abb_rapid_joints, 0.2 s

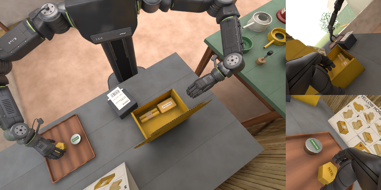R joints 81 68 -108 77 124 -34 -49, 540 -402 35, 0 0 -100, 80 60 0, 70, tips 12 -2 104, 18 81 105, 3 81 106, -10 81 102, -23 82 89. L joints 59 80 -70 95 136 -62 -81, 450 324 137, 6 -25 -97, -22 94 -26, 52, tips 12 -7 104, 18 -72 105, 3 -72 105, -11 -72 102, -23 -74 92. Torso joints 710. Base. Camera 687 52 800, -38 4 -92, 23 97 -6
T_ROB_R: MoveAbsJ [81.2,68.0,-108.2,77.2,123.6,-33.9,-49.2], vmax, fine, tool0;
T_ROB_R: g_MoveTo 70.3;
T_ROB_R: Set_thumb [12.4,-2.3,104.3];
T_ROB_R: Set_index [18.0,80.7,105.4];
T_ROB_R: Set_middle [3.2,80.5,105.5];
T_ROB_R: Set_ring [-10.4,81.3,102.4];
T_ROB_R: Set_little [-23.5,81.5,89.2];
T_ROB_L: MoveAbsJ [59.1,79.6,-70.1,94.6,136.1,-62.0,-80.7], vmax, fine, tool0;
T_ROB_L: g_MoveTo 52.4;
T_ROB_L: Set_thumb [12.4,-6.7,104.2];
T_ROB_L: Set_index [18.0,-71.8,105.1];
T_ROB_L: Set_middle [3.2,-71.7,104.8];
T_ROB_L: Set_ring [-10.8,-72.1,102.2];
T_ROB_L: Set_little [-22.7,-73.8,91.9];
Set_torso [710.2];
Set_base [0.0,0.0,0.0];

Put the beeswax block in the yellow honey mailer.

T_ROB_R: MoveAbsJ [78.8,67.2,-107.5,76.1,124.7,-32.5,-51.0], vmax, fine, tool0;
T_ROB_R: g_MoveTo 70.1;
T_ROB_R: Set_thumb [12.4,-2.0,104.3];
T_ROB_R: Set_middle [3.4,80.5,105.5];
T_ROB_R: Set_ring [-10.4,81.5,102.4];
T_ROB_R: Set_little [-23.5,81.2,89.4];
T_ROB_L: Set_thumb [12.4,-6.6,104.2];
T_ROB_L: Set_index [17.9,-71.5,105.0];
T_ROB_L: Set_middle [3.3,-71.9,104.8];
T_ROB_L: Set_ring [-10.7,-72.2,102.2];
Set_base [0.1,0.1,0.0];
